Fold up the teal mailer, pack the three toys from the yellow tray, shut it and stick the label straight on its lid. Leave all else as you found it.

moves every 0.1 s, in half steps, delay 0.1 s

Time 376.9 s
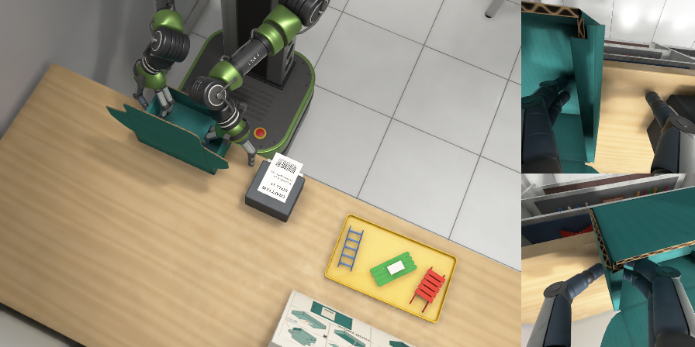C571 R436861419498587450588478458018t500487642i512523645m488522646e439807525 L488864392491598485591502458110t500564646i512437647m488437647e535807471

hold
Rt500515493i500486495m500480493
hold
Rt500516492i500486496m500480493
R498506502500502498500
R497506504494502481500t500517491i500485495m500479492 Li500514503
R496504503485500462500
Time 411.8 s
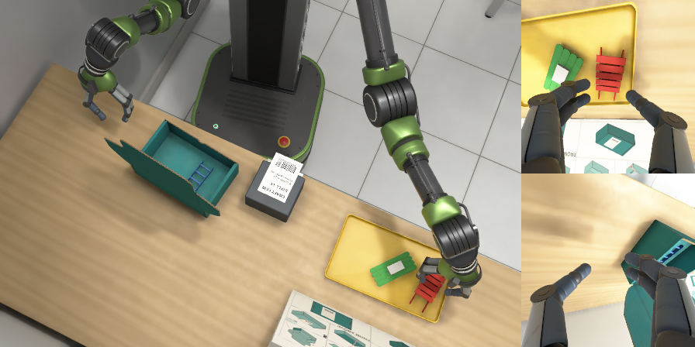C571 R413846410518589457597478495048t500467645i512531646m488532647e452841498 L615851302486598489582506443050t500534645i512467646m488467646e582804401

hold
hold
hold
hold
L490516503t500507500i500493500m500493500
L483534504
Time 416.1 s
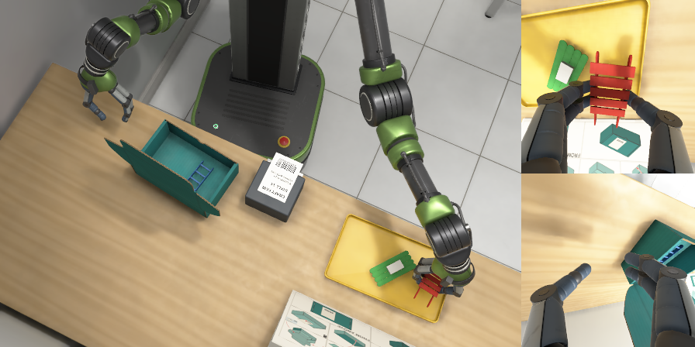C571 R413846410518589457597478495048t500467645i512531646m488532647e452841498 L611851303486598489582506443034t500528645i512477646m488476646e580806402

hold
hold
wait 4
L450490528
L398482551
L357478572
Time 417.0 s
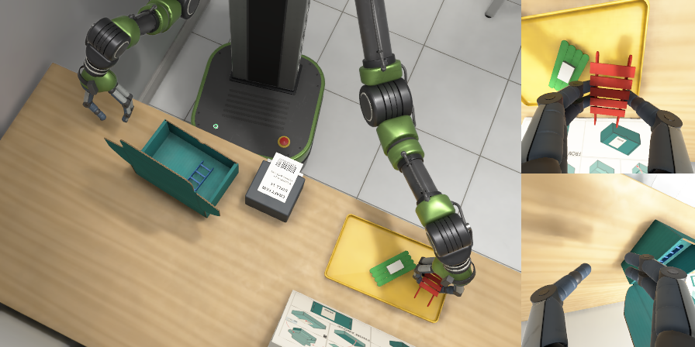C571 R414846410518589457597478495048t500467645i512531646m488532647e452841498 L608850305485598489582506443034t500528645i512477646m488476646e577810405

L347474577498500500500t500492498i500508497m500506498
L346474579t500491498i500509497m500507498
L349476577t500489497i500510497m500508498
L349476575
L349476575t500488497i500511497m500509498
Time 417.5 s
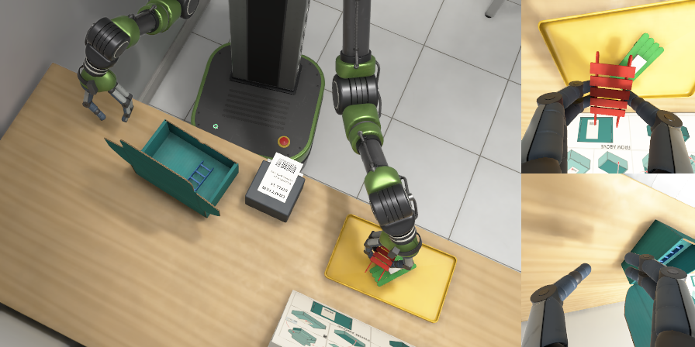C571 R413846410518589457597478495048t500467645i512531646m488532647e452841498 L575845321486598487582504443034t500528645i512477646m488477646e562824419

L347476577500502502500
L347476577
L347476577
L349476575
L349476575502500502500
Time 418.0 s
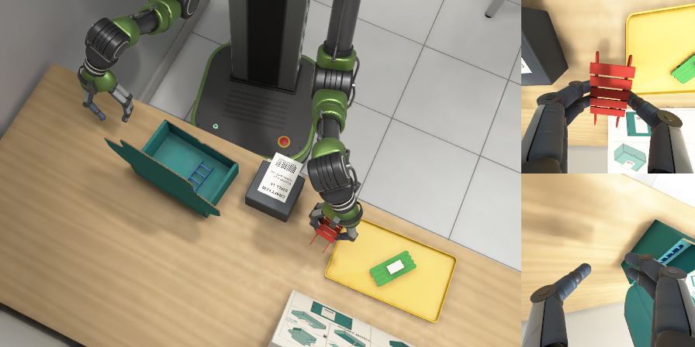C571 R413846410518589457597478495048t500467645i512531646m488532647e452841498 L543840337486598487582504442033t500527645i512477646m488477646e549829428

L349476577
L349476577500500502500
L349480577497500504500
L353496575491500509500
L355510576482500514500
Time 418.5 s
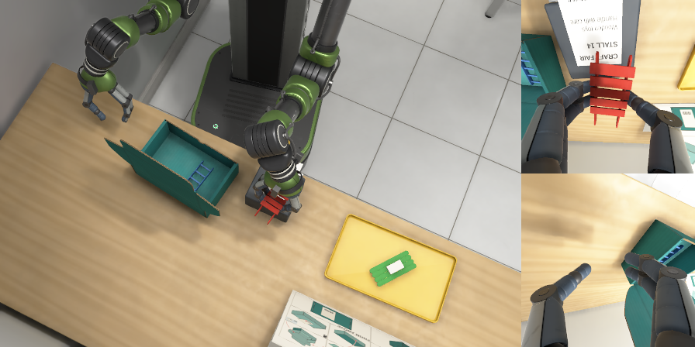C571 R413846410518589457597478495048t500467645i512531646m488532647e452841498 L510836353485598486582505443033t500527645i512477646m488477646e537830434

L361520576480500517500
L365520575484500516500
L370514572490500515500
L372508570496500512500
L374504568499500510500t500493499i500508498m500506498
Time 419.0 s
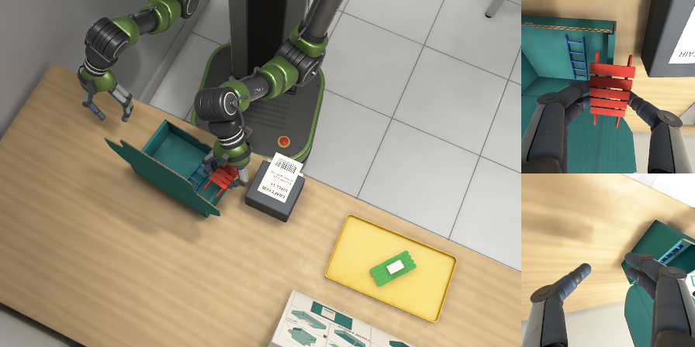C571 R413846411518589457597478495048t500467645i512531646m488532647e452841498 L479839368475593474581506442033t500527645i512477646m488477646e530832445

L376504566499502508500
L393516561501502504500t500492499i500509498m500507498
L413532549504500501500t500492499i500508498m500506499
L445560531509500495500t500491498i500509498m500506498
L472580514513500490500
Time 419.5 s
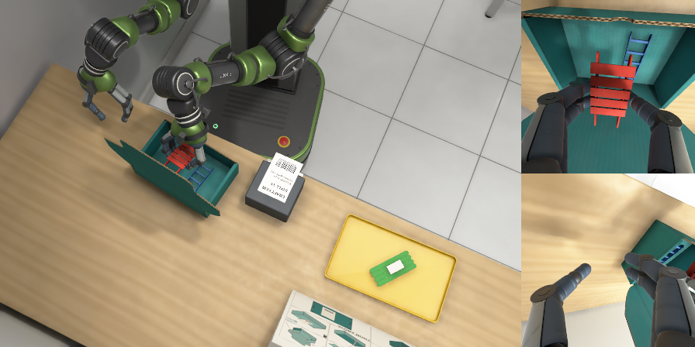C571 R413846411518588457597478495048t500467645i512531646m488532647e452841498 L455843381472593475581509442034t500528645i512477646m488477646e520828447

L492590503514500486500m500507498
L500586500514498488500t500490498
L502570500509498491500t500489498i500511497m500508498
L502550502t500489497
L502528502
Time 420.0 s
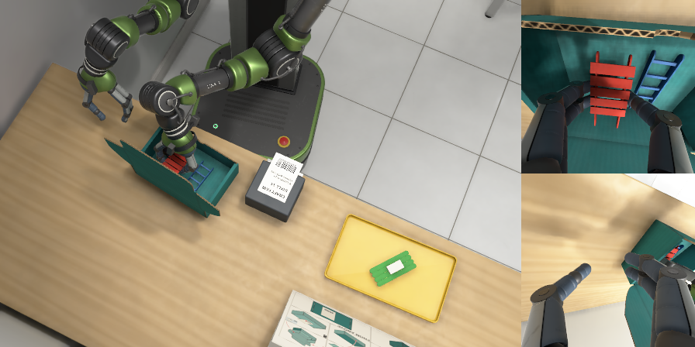C571 R413846410518589457597478495048t500467645i512531646m488532647e452841498 L453861382481597483582507444033t500528645i512477646m488477646e519828446

Lt500489497m500509497
hold
hold
L502498500
hold
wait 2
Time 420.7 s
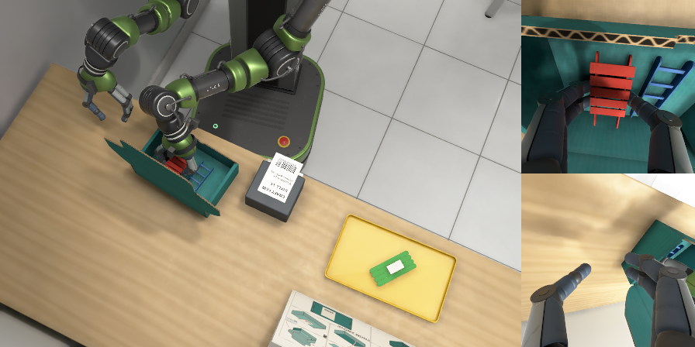C571 R413846411518588457597478495048t500467645i512531646m488532647e452841498 L453863382481597484582507444033t500527645i512477646m488477646e519828447

Lt500491498i500510497m500508498
Lt500496499i500504499m500503499
Lt500501500i500499500m500499500
Lt500502500i500498500m500498500
Lt500503500i500497500m500497500
Lt500504500i500496500m500496500
Lt500511500i500488500m500489500
Lt500514500i500487500m500488500
Lt500514500
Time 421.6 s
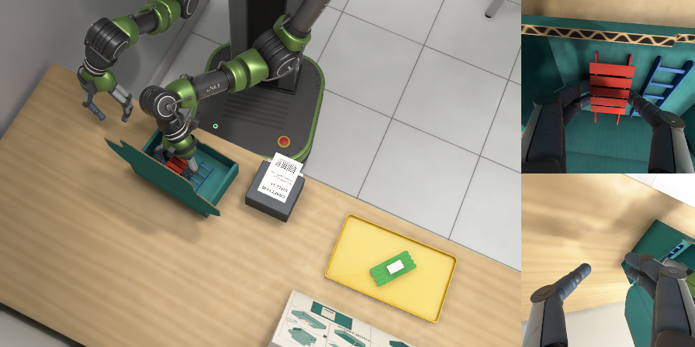C571 R413846411518588457597478495048t500467645i512531646m488532647e452841498 L453863382481597484582507444049t500535645i512469647m488469646e519828447

Lt500511500m500494501
Lt500508500
hold
Lt500502500
L502478502498500502500t500500501
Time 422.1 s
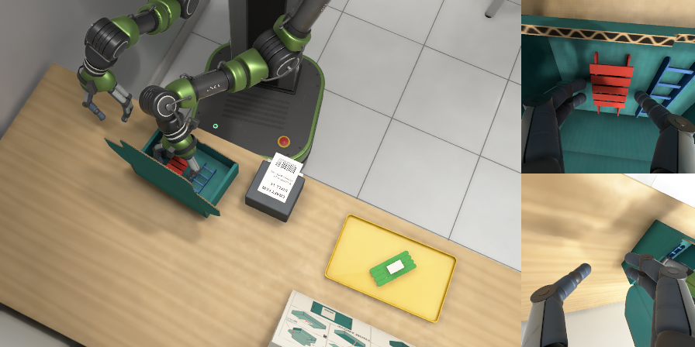C571 R413846411518588457597478495048t500467645i512531646m488532647e452841498 L453863382481597484582507444069t500548645i512461646m488461647e519828447

L502450500495500505500t500498501
L500416500490500515500t500494500
L500396500483500522500t500493500
L502414500483502520500
L502450502
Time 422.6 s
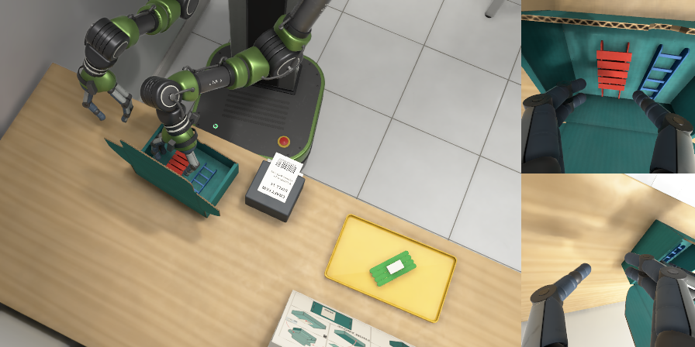C571 R413846410518588457597478495048t500467645i512531646m488532647e452841498 L452849381472593477582510443064t500542645i512461646m488461647e521829448

hold
L502496500500500502500
hold
hold
hold
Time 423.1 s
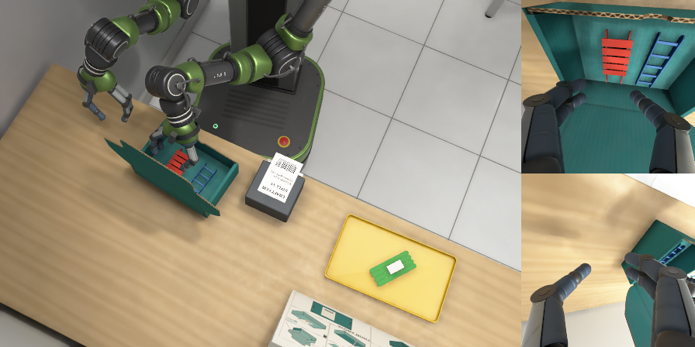C571 R413846410518589457597478495048t500467645i512531646m488532647e452841498 L452846381469592475581511442063t500541646i512461646m488461647e521829448

hold
hold
L504500501
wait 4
Lt500503501i500496501m500497501
Lt500513503i500486503m500486502
Lt500525502i500476502m500477502
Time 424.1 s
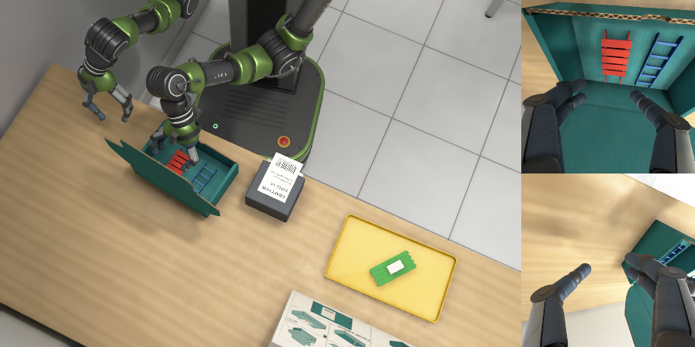C571 R413846411518588457597478495048t500467645i512531646m488532647e452841498 L452846381469592475581511442066t500542646i512459647m488459647e521829448

Lt500526500i500475500m500475500
Lt500522497i500477497m500477497
Lt500513497
Lm500492498
hold
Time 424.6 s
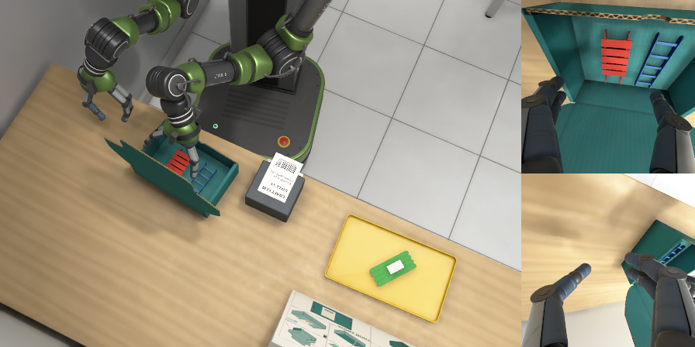C571 R413846411518588457597478495048t500467645i512531646m488532647e452841498 L452846381469592475581511442126t500574646i512428647m488428647e521829448

L506498499t500498500i500503500m500503500
L543494481489500505500t500489500i500512500m500512500
L592490460479502509500t500488500i500512500m500512500
L633486443468504514500t500489500i500511500m500511500
L650484437464506515500t500489500i500511500m500511500
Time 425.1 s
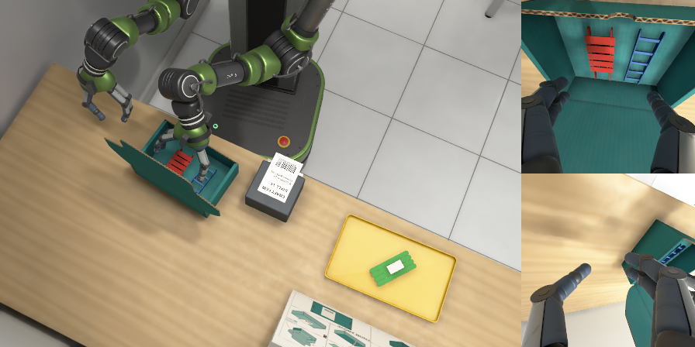C571 R413846410518588457597478495048t500467645i512531646m488532647e452841498 L464844375465587466580509440107t500563646i512439647m488439647e531834451

L652478445464506511500t500489500i500512500m500511500
L649470457465508505500t500489500i500512500m500511500
L646456479468512496500t500489499i500511498m500511499
L644446497471518488500t500489496i500512493m500511495
L640442508476520483500t500488491i500512488m500512490
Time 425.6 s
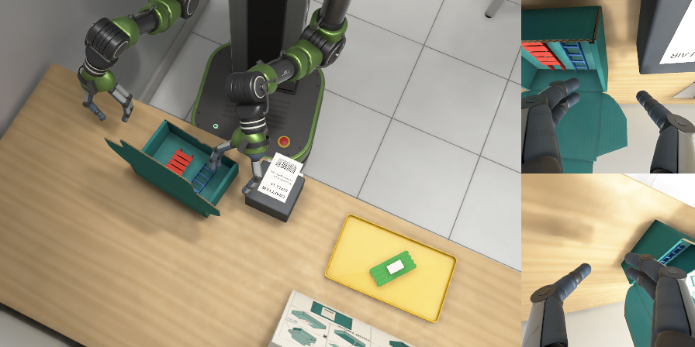C571 R413846410518588457597478495048t500467645i512531646m488532647e452841498 L496837366459576450574496433073t500546645i512457645m488455646e553840464

L636446508483520480500t500486485i500513486m500513485
L630464493491518479500t500488487i500511490m500511488
L625484472501516480500t500489492i500509495m500510493
L620506449509512481500t500497497i500503498m500503498
L616520433516510484500t500496499i500503499m500504499
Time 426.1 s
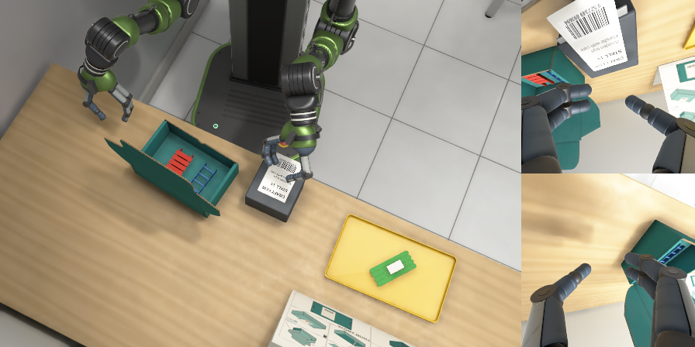C571 R413846411518588457597478495048t500467645i512531646m488532647e452841498 L524830363463579451562482424040t500529630i512473631m488472631e558841469

L613530424520508485500m500502499
L611534422520508485500t500498500m500502500
L611534422520510485500t500497499i500502500m500502500
L613534422520510485500t500499500i500501500m500501500
L613534420522508485500
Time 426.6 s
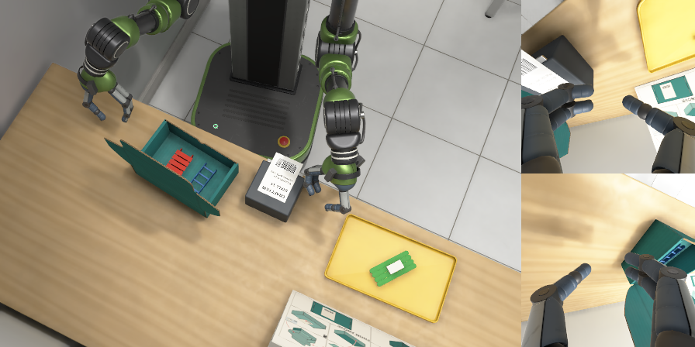C571 R413846410518589457597478495048t500467645i512531646m488532647e452841498 L549838346469589467555488417035t500526629i512475630m488474630e559838451

L611536420522508485500
L611536420520508485500
L611534420520510485500
L611534420520510483500
L609534422520508483500
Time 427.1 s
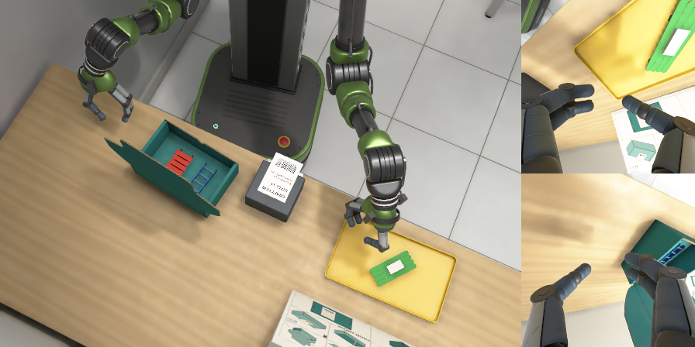C571 R413846410518589457597478495048t500467645i512531646m488532647e452841498 L573847329478596485548497412035t500527629i512475630m488474630e566830430

L609536422520508485500
L607534423520508485500
L580524444514506488500
L542512469507504493500
hold
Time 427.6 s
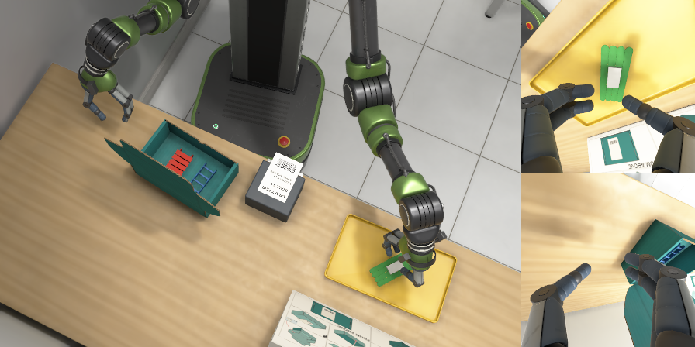C571 R413846410518589457597478495048t500467645i512531646m488532647e452841498 L594853315486599499543505410035t500527629i512475630m488475630e574818413

hold
hold
hold
hold
L498498502
L496498501
